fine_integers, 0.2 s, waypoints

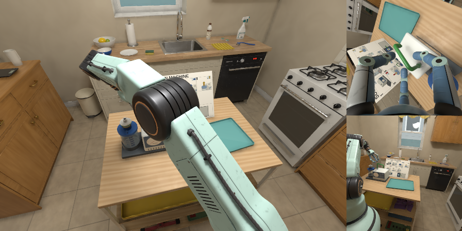R 567 90 292, -9 -62 -78, 11 77 -63, 44, tips 0 -30 146, 26 15 147, -26 15 147. Base. Camera 48 180 704, 69 -27 -67, -36 -93 0
56665,8973,29205,-2049,-29059,10240,4402,0,-3023,14638,2580,1522,14657,-2597,1472,14692,0,0,0

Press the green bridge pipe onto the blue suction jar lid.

57153,8571,29605,1772,-28933,7805,4433,0,-3120,14674,2630,1528,14633,-2628,1483,14701,-80,53,-2
